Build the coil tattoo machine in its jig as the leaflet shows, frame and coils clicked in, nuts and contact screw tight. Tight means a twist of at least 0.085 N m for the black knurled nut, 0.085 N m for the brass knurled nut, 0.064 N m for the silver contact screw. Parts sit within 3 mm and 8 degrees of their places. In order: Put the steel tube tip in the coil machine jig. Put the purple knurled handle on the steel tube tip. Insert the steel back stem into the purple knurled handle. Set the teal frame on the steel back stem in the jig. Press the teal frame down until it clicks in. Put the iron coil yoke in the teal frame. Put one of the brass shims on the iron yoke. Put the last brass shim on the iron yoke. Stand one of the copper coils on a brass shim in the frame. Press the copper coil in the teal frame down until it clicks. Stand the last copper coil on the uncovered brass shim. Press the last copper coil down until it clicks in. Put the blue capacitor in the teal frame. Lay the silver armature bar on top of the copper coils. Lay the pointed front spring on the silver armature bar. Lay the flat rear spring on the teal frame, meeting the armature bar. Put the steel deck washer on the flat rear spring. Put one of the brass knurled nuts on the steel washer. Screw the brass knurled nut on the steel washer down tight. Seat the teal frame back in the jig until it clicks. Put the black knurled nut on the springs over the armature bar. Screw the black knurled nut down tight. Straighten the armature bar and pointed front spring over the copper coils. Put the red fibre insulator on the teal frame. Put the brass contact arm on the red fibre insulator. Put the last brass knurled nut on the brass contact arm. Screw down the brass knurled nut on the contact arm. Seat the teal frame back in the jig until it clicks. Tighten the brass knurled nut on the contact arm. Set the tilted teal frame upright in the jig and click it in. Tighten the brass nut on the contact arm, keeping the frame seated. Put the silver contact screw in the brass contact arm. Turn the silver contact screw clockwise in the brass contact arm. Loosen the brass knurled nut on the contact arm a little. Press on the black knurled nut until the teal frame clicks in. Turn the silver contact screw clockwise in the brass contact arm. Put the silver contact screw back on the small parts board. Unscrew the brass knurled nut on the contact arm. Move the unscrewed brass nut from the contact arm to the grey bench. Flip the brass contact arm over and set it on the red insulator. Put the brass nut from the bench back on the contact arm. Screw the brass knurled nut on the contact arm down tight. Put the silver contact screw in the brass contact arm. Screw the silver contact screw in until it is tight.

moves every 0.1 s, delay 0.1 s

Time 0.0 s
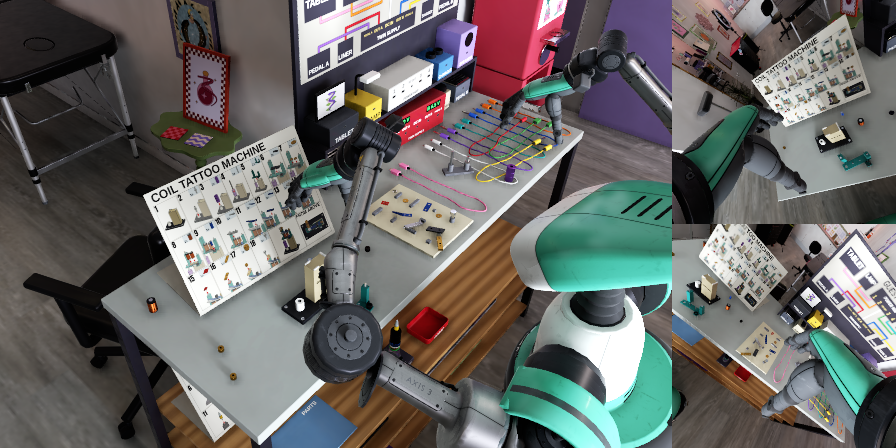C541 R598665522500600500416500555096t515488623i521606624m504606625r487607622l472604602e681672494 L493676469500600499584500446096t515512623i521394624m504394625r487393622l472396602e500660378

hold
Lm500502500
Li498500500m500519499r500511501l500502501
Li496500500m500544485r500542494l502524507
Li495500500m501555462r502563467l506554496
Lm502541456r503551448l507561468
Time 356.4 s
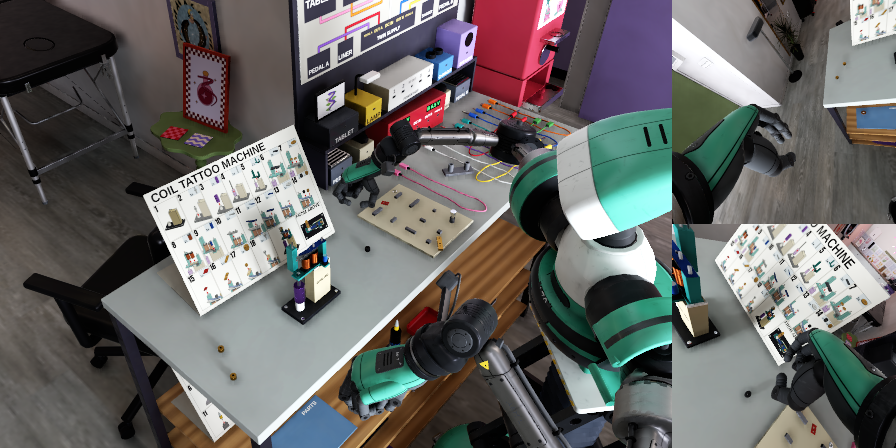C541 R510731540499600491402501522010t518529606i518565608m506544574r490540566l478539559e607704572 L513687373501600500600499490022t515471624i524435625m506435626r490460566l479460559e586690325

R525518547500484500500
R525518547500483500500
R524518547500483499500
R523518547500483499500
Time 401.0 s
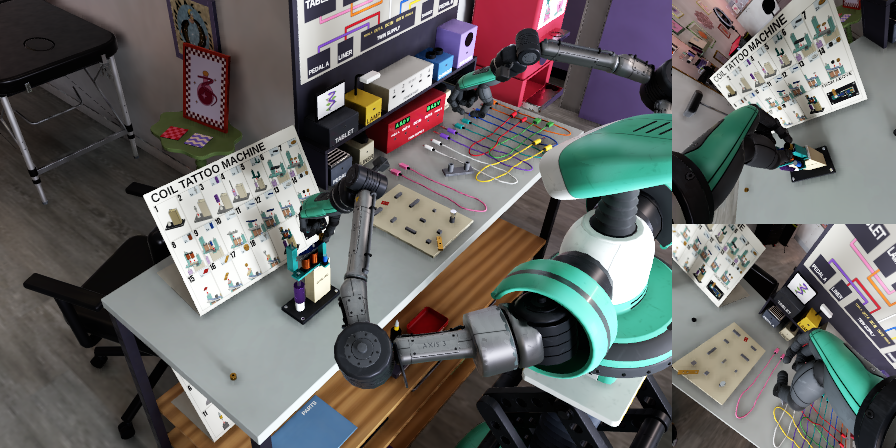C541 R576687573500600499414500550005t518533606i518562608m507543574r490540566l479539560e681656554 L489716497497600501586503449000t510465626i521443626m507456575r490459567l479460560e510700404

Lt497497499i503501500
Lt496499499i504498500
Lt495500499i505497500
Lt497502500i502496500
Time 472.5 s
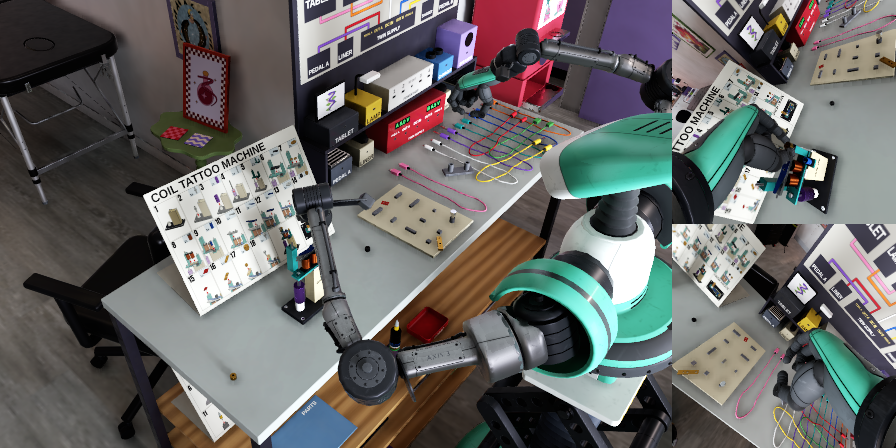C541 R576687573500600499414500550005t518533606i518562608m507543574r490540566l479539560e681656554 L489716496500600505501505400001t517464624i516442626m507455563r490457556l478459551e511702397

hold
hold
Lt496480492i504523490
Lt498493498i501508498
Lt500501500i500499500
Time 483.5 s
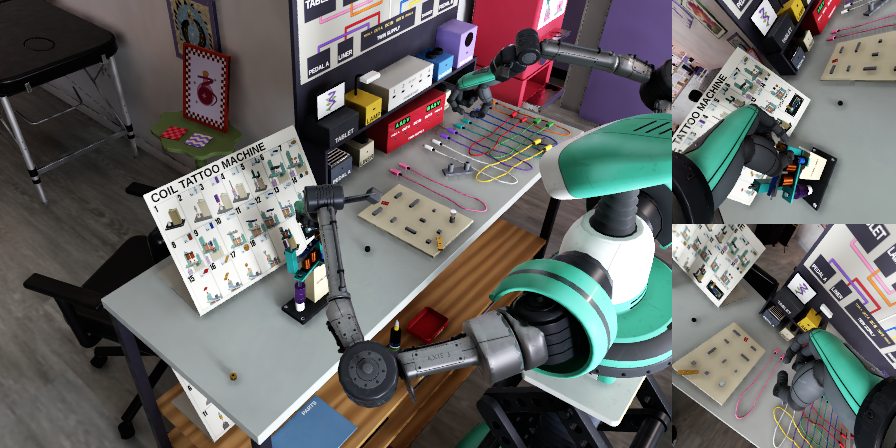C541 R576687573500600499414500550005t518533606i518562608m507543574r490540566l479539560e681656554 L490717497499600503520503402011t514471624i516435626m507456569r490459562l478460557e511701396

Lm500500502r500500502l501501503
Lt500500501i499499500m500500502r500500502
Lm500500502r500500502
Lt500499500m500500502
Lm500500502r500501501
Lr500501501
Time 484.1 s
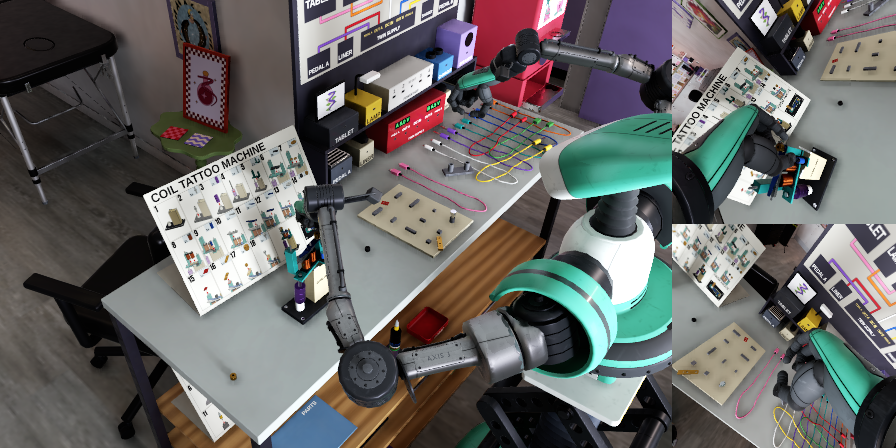C541 R576687573500600499414500550005t518533606i518562608m507543574r490540566l479539560e681656554 L490717497499600503520503402011t515471624i515434626m507456573r490459565l479461560e511701396

hold
L500497500
L499494500
L499491500
L500489500
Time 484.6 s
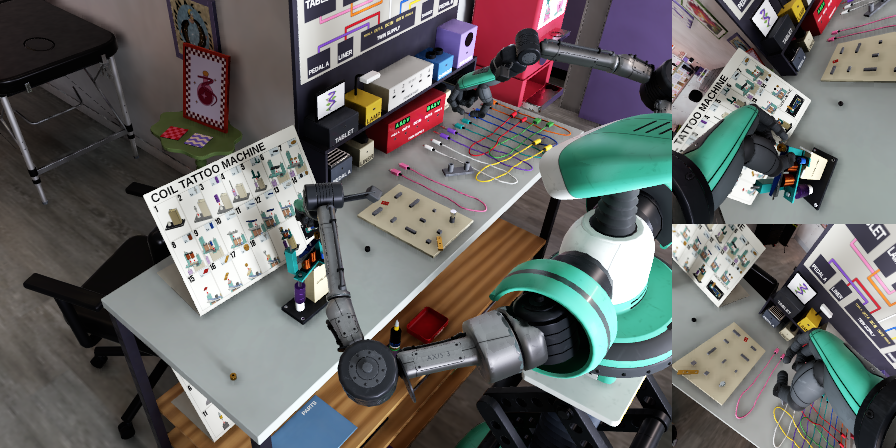C541 R576687573500600499414500550005t518533606i518562608m507543574r490540566l479539560e681656554 L489715497499600503520503402011t514471624i515434626m507456574r490460566l479461560e511700396

L500487500t501499500
L500485500
L500488500
hold
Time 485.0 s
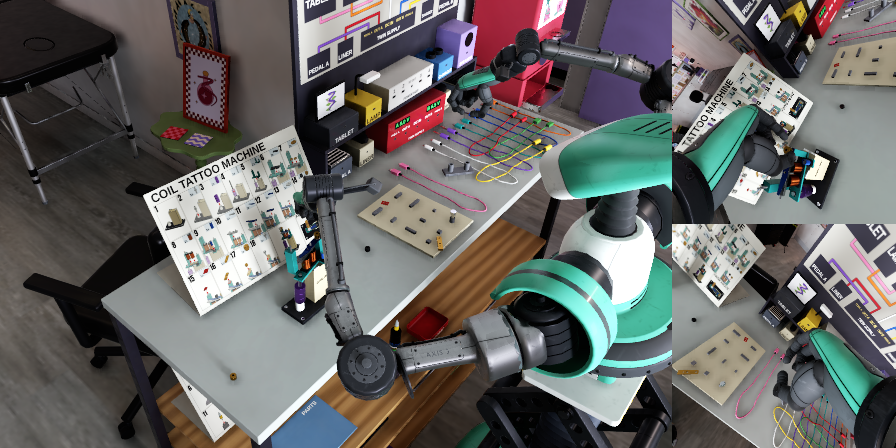C541 R576687573500600499414500550005t518533606i518562608m507543574r490540566l479539560e681656554 L489710497499600503520504402011t515470624i515434626m507456574r490460566l479461560e510699398

L500499499
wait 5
L499500500500499500500
hold
hold
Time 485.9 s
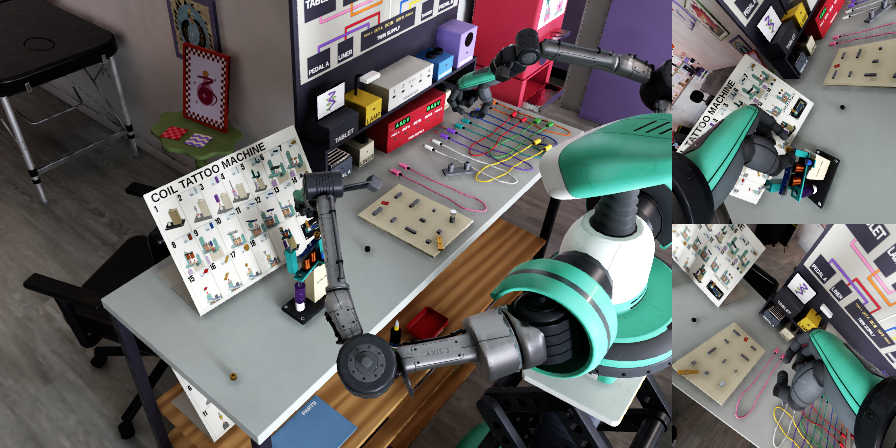C541 R576687573500600499414500550005t518533606i518562608m507543574r490540566l479539560e681656554 L489710496499600503521503402010t515470624i515434626m507456574r490460566l479461560e510699398

hold
Rt500499502i499501503
Rt500491510i497511512
Rt501476518i497528518
Rt498463515i498537512
Rt500467507i500531502
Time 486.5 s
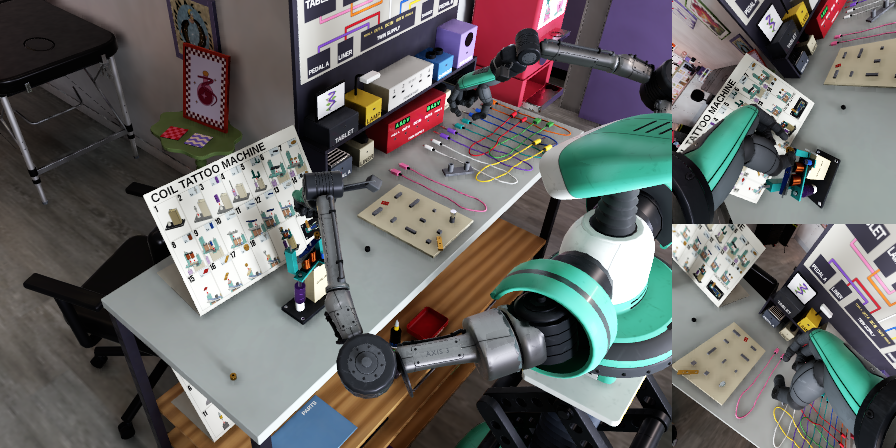C541 R576687573500600499414500550021t518523617i515575621m507543574r490540566l479539560e681656554 L489710497499600503521503402010t515470624i515434626m507456574r490460566l479461560e510699398

Rt498480500
Rt498491498
hold
hold
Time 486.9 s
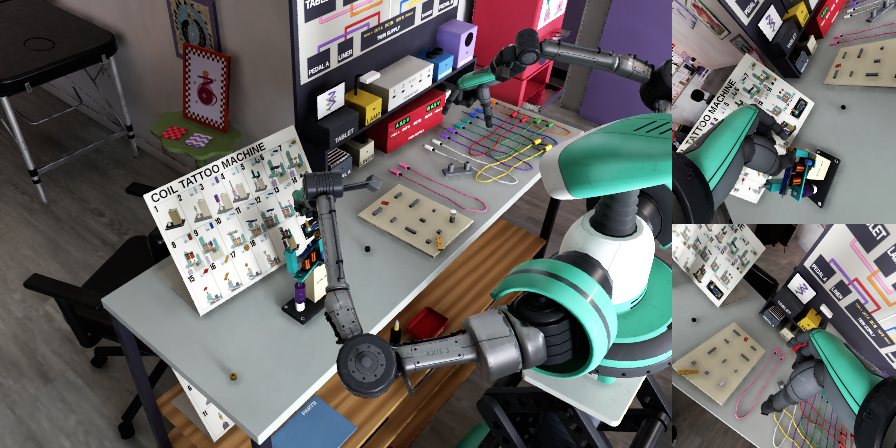C541 R576687573500600499414500550070t516489623i515606623m507543574r490540566l479539560e681656554 L489710497499600503521503402010t515470624i515434626m507456574r490460566l479461560e510699398

hold
R495504493t500510501i500488502 L500490499
R488508485t500515501i500483502 L501480499
R481513477t500516501i500483501 L501473494500498500500
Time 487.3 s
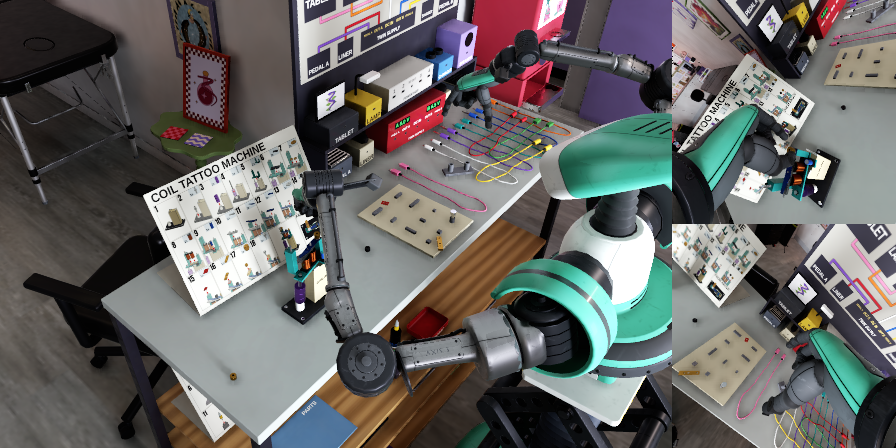C541 R574689571500600499414500550057t515497624i515595625m507543574r490540566l479539560e680655554 L489706496499600503521503402010t515470624i515434626m507456574r490460566l479461560e510697399

R477515472t500513500i500487500 L502474488499495500500
R474517468500499501500t500514500i500488500 L502478481499489500500
R473517466t500514500i500487500 L503482476499485500500
R476517469500499501500t500512500i500488500 L504484472498483499500
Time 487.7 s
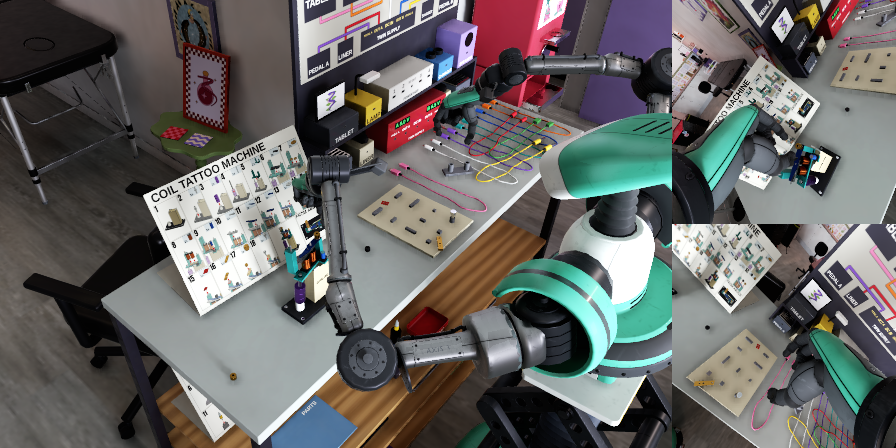C541 R564696559499600499413500550031t515514624i515578625m507543574r490540566l479539560e671648553 L490697490498600502534503406010t515470624i515434626m507456574r490460566l479461560e510694396

R480514475t500509500i500495500 L504483471498484499500
R488508485t500507500i500495500 L504483471498484499500
Rt500499500i500496500 L504483472498484499500
Rt501503499i501492499m500500497r500500497l500500498 L504485475498485499500
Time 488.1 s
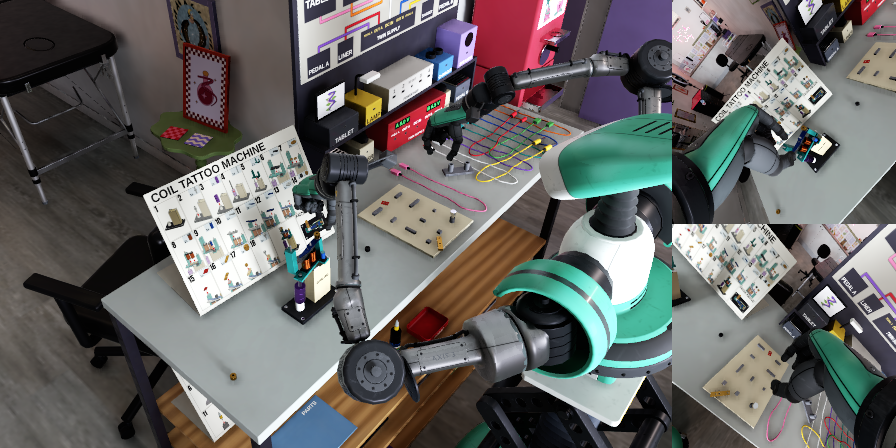C541 R559699552499600499413500549018t515523624i515570625m507543574r490540566l479539560e665644552 L491690478499600500554500416010t515470624i515434626m507456574r490460566l479461560e512690389

Rt500499500i500499500m499500500r500501500l501500500 L504488479499488500500
R500500500t500505499i500497499r500501500l500500499 L502493488499493500500
Rt499500501i499502501r500500502l500500501 L500497495
Rt500501500i500499500r500500501
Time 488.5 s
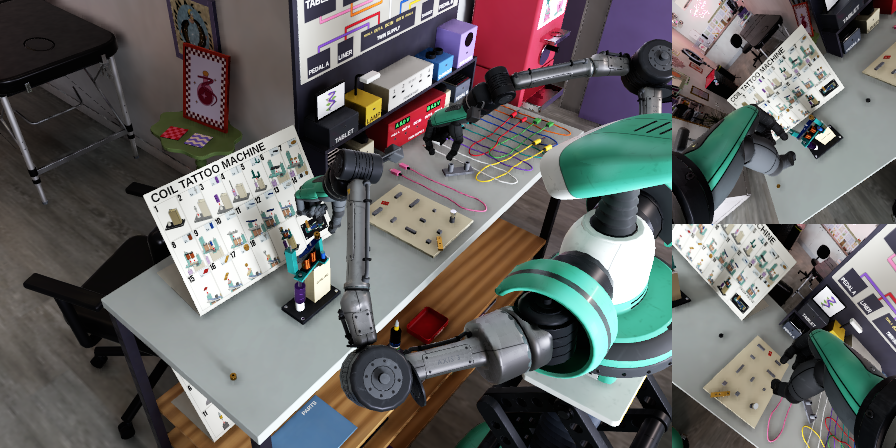C541 R559699552499600499413499549015t515525624i516567625m506543573r490541565l479539559e666644552 L492687472500600499564499423010t515470624i515434626m507456574r490460566l479461560e512689386

Rt500504499i500495499m500501498r500500498l500500498
Rt500501500i500501500m500501501r500500501l501500500
Rt500499500r500500501
Rt500498501m500500502
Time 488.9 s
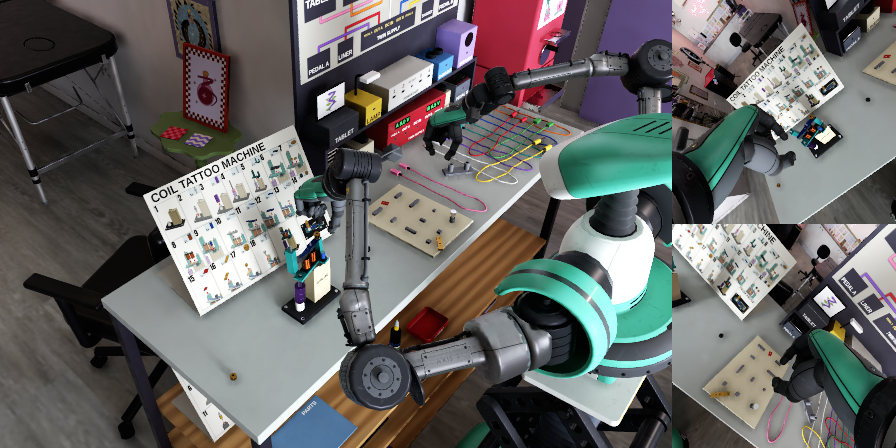C541 R559699552499600499413499549014t515526624i515566625m506544573r490540565l479539559e665644552 L492687472500600498564499423010t515470624i515434626m507456574r490460566l479461560e512689386

Rl500500501 B501505500
B503514499
B506526499
B508536499
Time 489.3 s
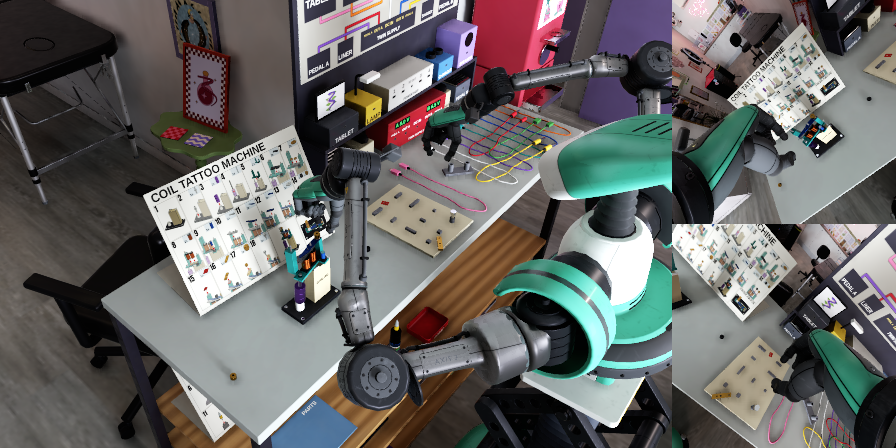C541 R557699551498600498413499549016t515525625i515569625m506544574r490540566l479539560e664644550 L491687471499600498564499423010t515470624i515434626m507456574r490460566l479461560e510689385

B511546499
B512553498
B514560497
B515565497
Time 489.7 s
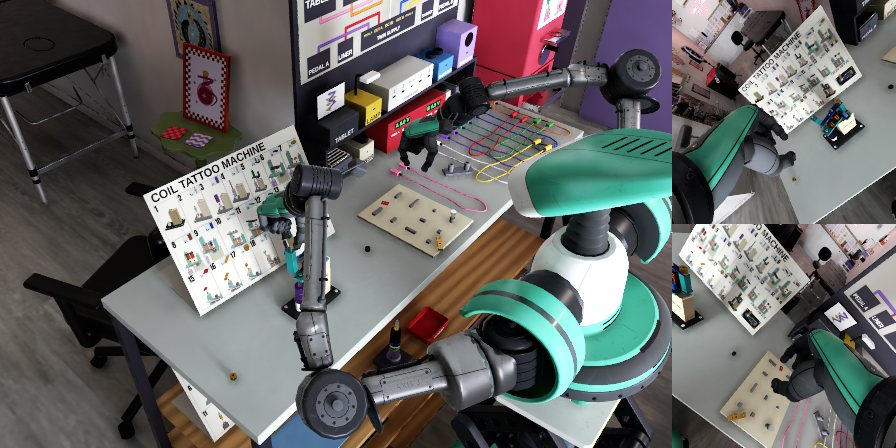C541 R538699537499600499413499550016t515525625i515569625m506544574r490541566l479539560e645644536 L471687458500600498563499423010t515470624i515434626m507456574r490460566l479461560e491689371

B516569497
B516570497
B516570497
B516569497
